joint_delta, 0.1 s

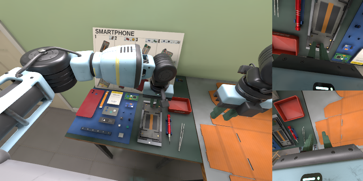R joints 149 55 -111 123 -78 82 66, 436 -242 118, 0 0 -100, -1 -100 0, 30. L joints 122 7 -95 85 89 -85 77, 506 -30 30, 0 0 -100, 2 100 0, 13. Torso joints 307. Base. Head 9 49. Camera 222 12 442, 65 10 -75, 15 -99 0

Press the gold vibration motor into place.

R500500500499500500500500 L495499498497496503498500 B500500500
